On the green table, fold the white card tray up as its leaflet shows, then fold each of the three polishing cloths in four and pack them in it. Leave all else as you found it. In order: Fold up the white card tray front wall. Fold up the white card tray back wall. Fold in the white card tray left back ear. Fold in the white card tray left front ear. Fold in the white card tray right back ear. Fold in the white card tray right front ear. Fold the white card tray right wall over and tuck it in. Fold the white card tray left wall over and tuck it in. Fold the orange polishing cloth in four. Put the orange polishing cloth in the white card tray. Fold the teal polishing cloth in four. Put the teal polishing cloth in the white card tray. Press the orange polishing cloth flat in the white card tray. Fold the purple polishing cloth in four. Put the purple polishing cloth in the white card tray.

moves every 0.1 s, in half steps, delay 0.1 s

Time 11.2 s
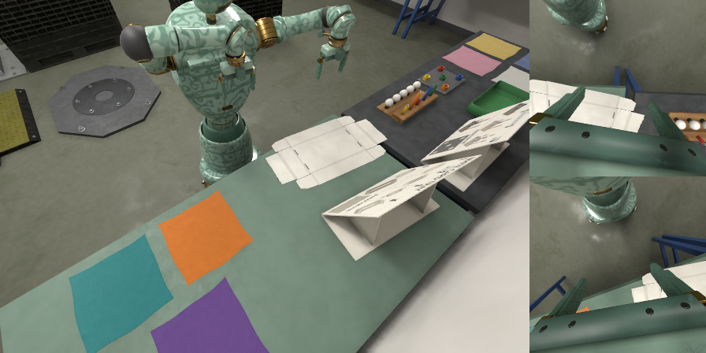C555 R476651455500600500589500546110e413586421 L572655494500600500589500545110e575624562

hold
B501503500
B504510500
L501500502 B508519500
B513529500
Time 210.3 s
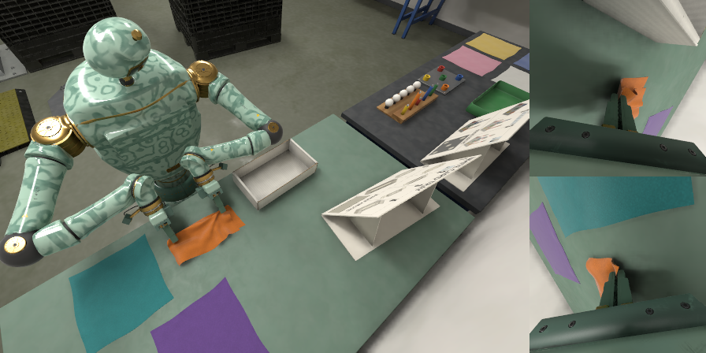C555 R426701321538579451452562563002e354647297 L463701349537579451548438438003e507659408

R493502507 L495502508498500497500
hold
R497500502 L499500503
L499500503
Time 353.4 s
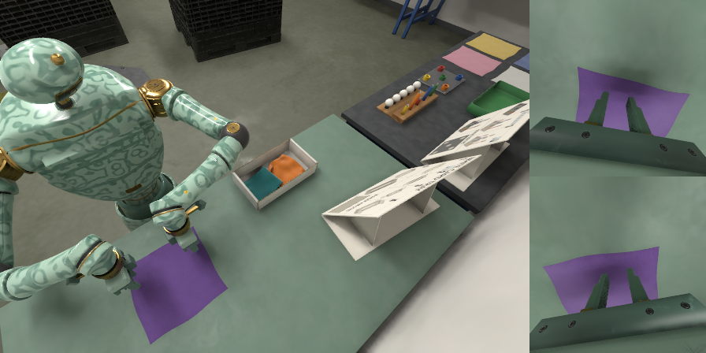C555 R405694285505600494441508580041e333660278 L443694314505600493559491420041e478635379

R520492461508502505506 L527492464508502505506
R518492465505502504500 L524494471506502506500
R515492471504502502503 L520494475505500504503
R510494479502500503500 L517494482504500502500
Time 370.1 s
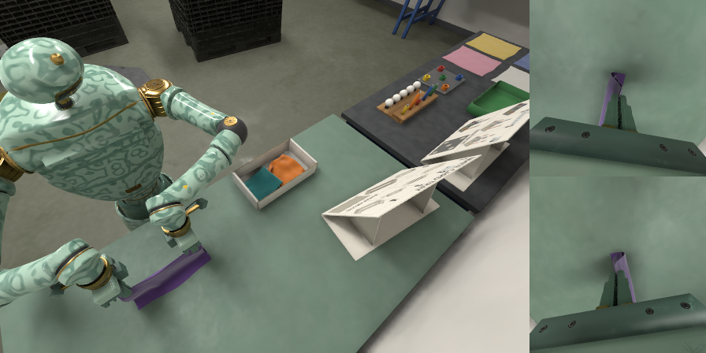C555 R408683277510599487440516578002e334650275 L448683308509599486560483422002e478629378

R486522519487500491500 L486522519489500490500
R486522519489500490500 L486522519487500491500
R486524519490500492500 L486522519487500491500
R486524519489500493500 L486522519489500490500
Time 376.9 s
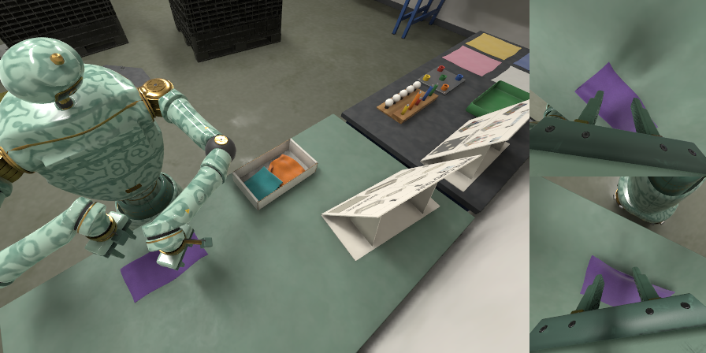C555 R397684309499600500529500596051e335640273 L442683303494600507473505404049e469637367

R516502511499522498500 L484502489499522503500
R516502511499522498500 L484504489500522504500
R516502511502522499500 L481504488500524504500
R515502509500522500500 L483504487499522503500
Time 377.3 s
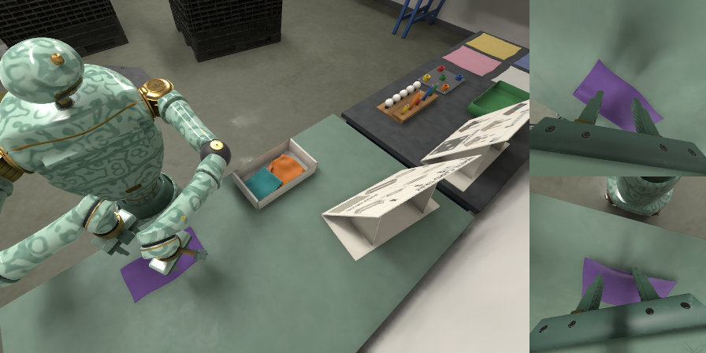C555 R401685312500600500545500589051e338639274 L438684300492599509457504410049e465639364

R515502509500524500500 L483502487499522503500
R516502511500524500500 L483502487500524504500
R516502511500522500500 L484504489500522504500
R515502509499522498500 L482504490500522504500
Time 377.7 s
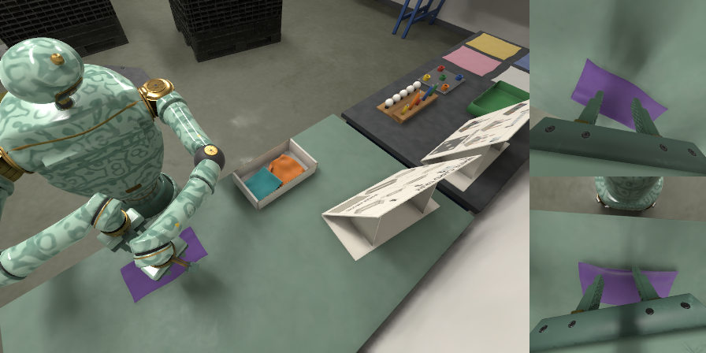C555 R404686313499600500560500580051e342637276 L435685297491599511441503419049e461640360

R515502509499522498500e516502506 L484504489499522503500
R515502509500522500500 L483504487499524503500
R518504510500522500500 L483504487500524504500
R517508508500522500500 L482506490500522504500
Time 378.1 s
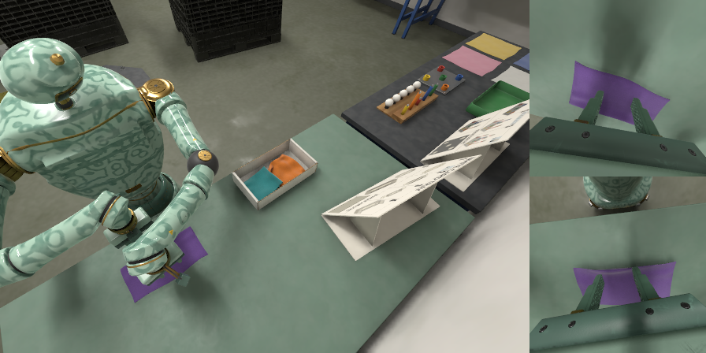C555 R408686315499600500573500569051e346637277 L431686294490599513428502430049e456642357

R515516502500516500500 L483514499502516506500
R515524493502510499500 L483524506504510507500
R514530489 L483530511507506507500
R511530488 L485530514509502506500
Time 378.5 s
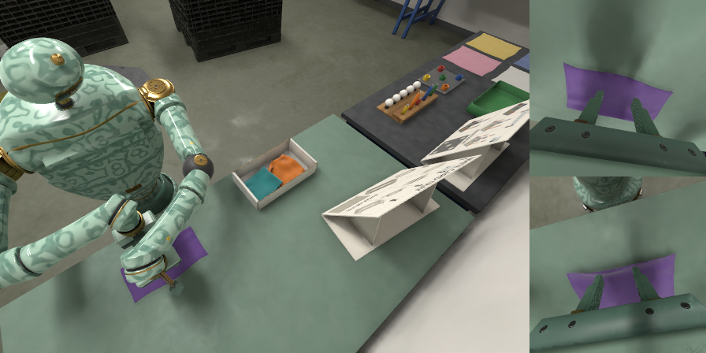C555 R411691315499600501580500560051e349638278 L427690294487598516421500439049e452644355

R508524490 L490526514508500505500
R506518494 L493518511505500504500
hold
R500502500 L499502503501500502500
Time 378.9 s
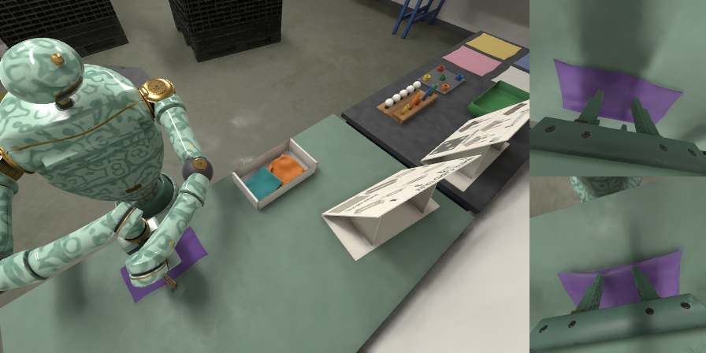C555 R413696313499600501580500561051e349642279 L426695297483596521421500439049e451648355

hold
hold
R501508494 L500508493496500498500
R502516492 L501516487494500494500
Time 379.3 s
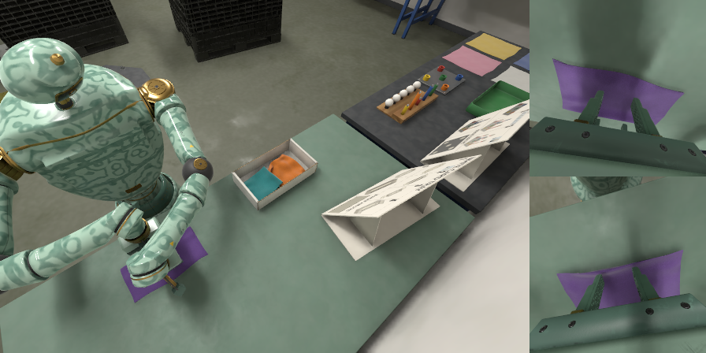C555 R413696313500600501579500561051e349643279 L426695296483596521421500439049e451648355

R503520493 L502520489
R502518496e499522506 L504520495
R499516503 L500518500
R496514505 L498514504
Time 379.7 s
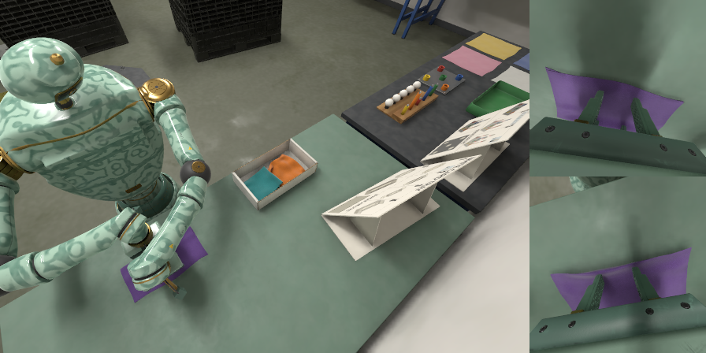C555 R414700311499600501580500561051e348646280 L426700294485597519421500439049e449650355

R496512505 L496510505
R498508504499500498497 L498508504
R498506504 L498506504
hold
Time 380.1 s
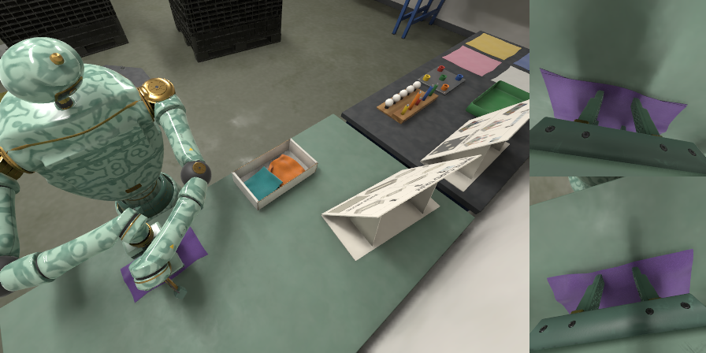C555 R413703312500600500579500561048e348648280 L426702295485597519421500439049e449652355

hold
L500500500
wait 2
R500500500500500500503
hold
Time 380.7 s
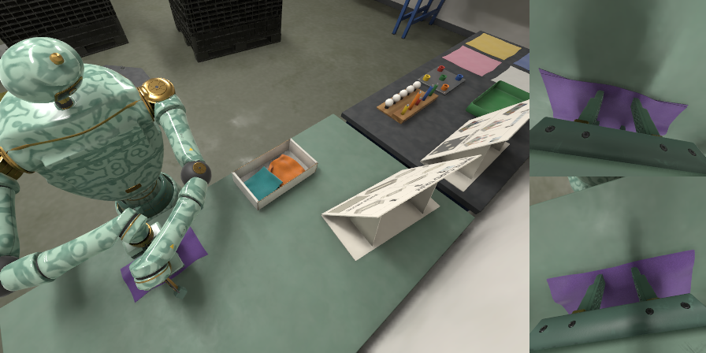C555 R413703312500600500580500561048e348649280 L426703295485597519421500439049e449652355

hold
R498498501500500500497
hold
hold
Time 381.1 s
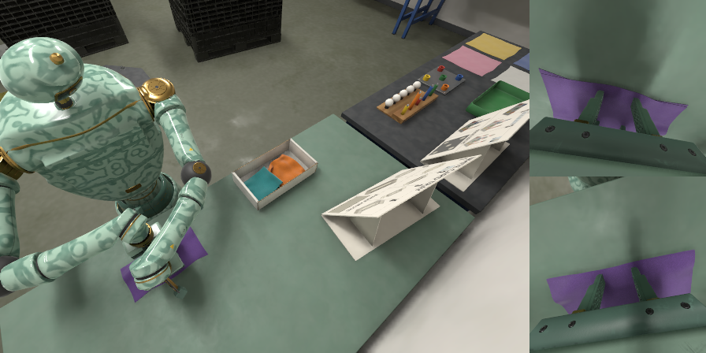C555 R413703312500600500580500561048e348649280 L426703295485597519421500439049e449652355

R501500502
R501504502 L498502501
R498506501 L499504503
R498506501500500500503 L499504503
R500508500 L498506501
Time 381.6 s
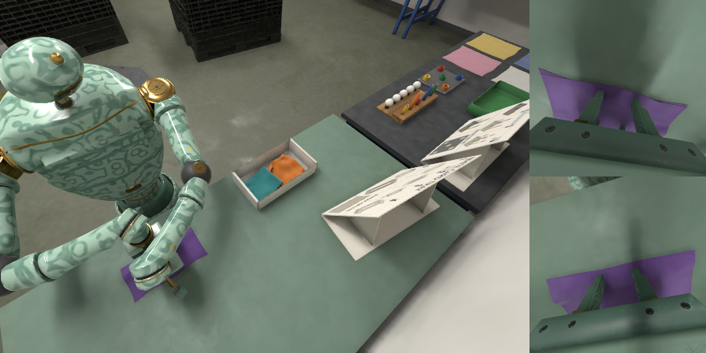C555 R413703312500600500580500561048e348649280 L426703295485597519421500439049e449652355

hold
R498506501
hold
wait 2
R498506501501500502490 L499506503500500500492
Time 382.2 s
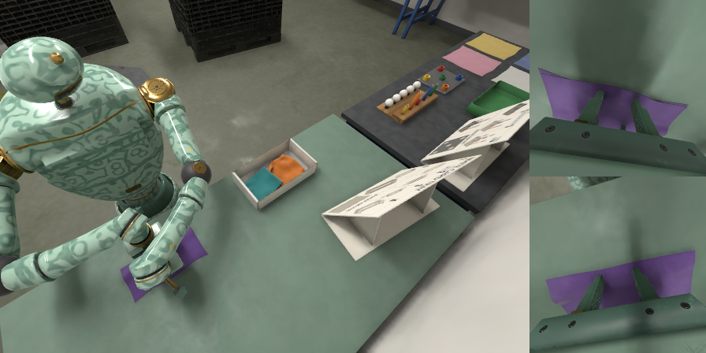C555 R413703312500600500579500561050e348649280 L426703295485597519421500439049e449652355

R498506501501500502490
R500506500500500500504
hold
R499506498500500500490 L500506500501500502494
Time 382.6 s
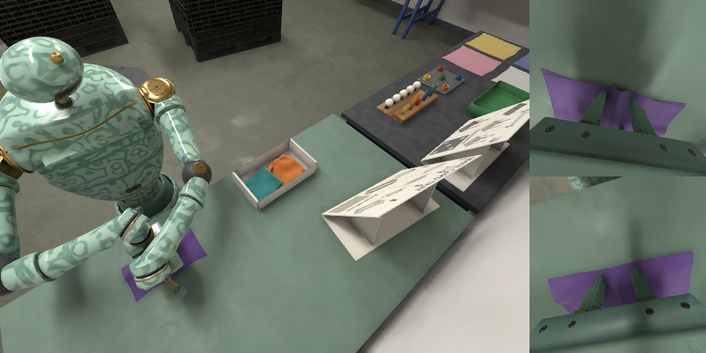C555 R413703312500600500579500561044e348649280 L426703295485597518421500439042e449653356

R499506498501500502490
hold
R498506501500500500503
R498506501500500500496 L500506500500500500494
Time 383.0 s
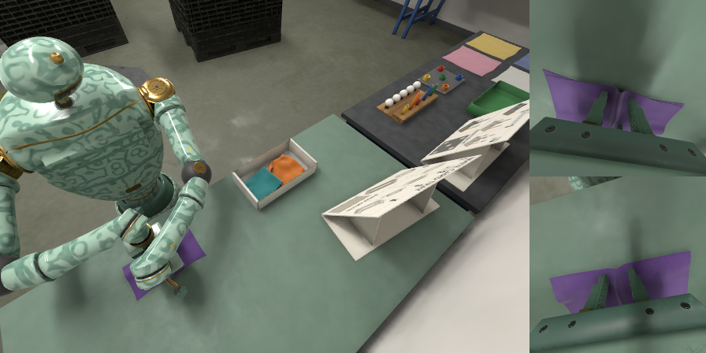C555 R413703312500600500579500561037e348649280 L426703295485597519421499439036e449652356

hold
hold
hold
R500506500500500500492 L498506501500500500494
hold
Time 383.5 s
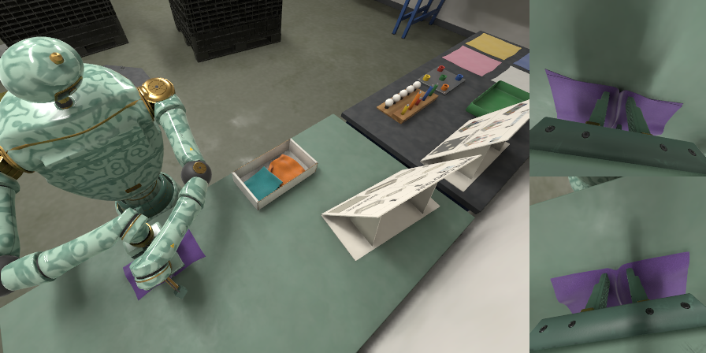C555 R413703312500600500580500561031e348649280 L426703295485597519421499439030e449652356

hold
hold
R498506501501500502494 L501506502500500500493
hold
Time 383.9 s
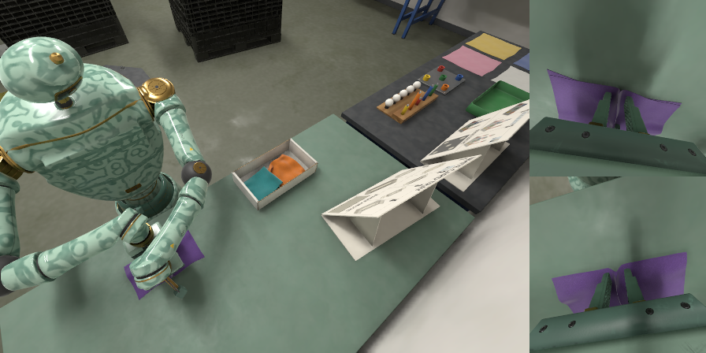C555 R413703312500600500580500561019e348649280 L425703295485597518421499439018e449652356

hold
R500506500500500500500 L498506501
R500508500500500500493 L498506501502500499494
hold
R498506501
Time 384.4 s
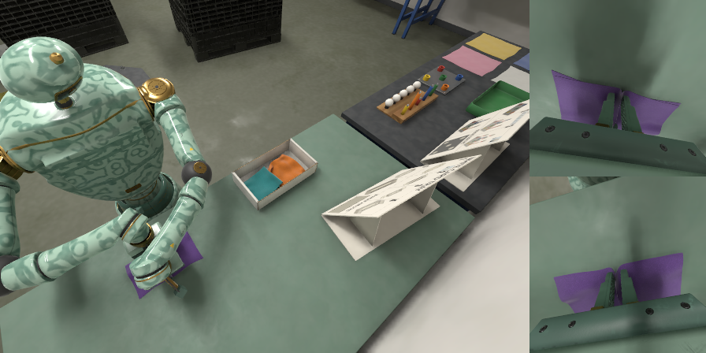C555 R413703312500600500580500561012e348649280 L426703295485597519421500439013e449652356

hold
R498506501500500500496 L500506500501500502495
hold
L501506502500500500500
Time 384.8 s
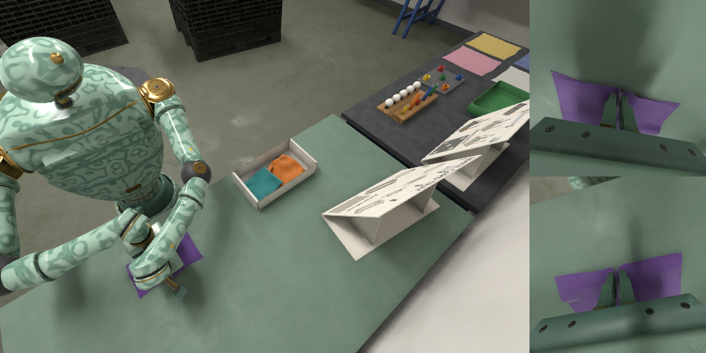C555 R413703312500600500580500561008e348649280 L425703295485597519421500439007e449652355

R500500500 L500500500
hold
hold
L500500500500500500506
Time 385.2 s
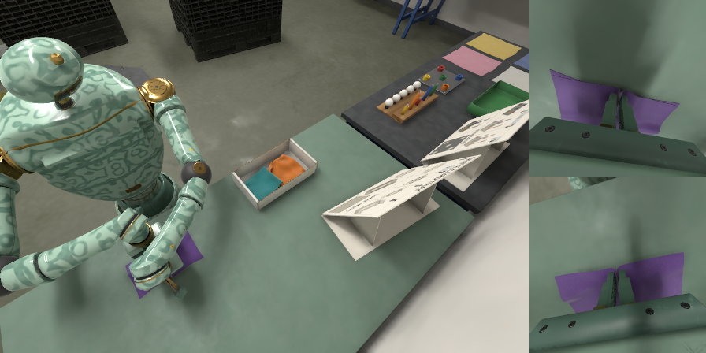C555 R413703312500600500580500561007e348649280 L425703295485597519421500439006e449652355

hold
R500500500500500500495 L500500500500500500494
L498500501500500500494
hold
